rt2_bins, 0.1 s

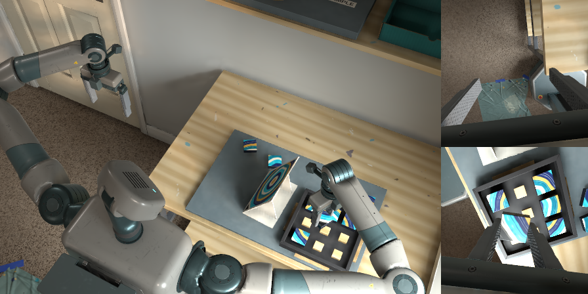R 482 -385 166, 0 1 -100, 88 -48 -1, 49. L 480 394 301, 0 0 -100, 0 -100 0, 128. Base. Camera -303 -448 1578, 51 28 -82, 46 -89 -1

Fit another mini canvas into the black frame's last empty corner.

0 124 115 115 127 129 147 166 128 128 128 128 128 128 0 128 128 128
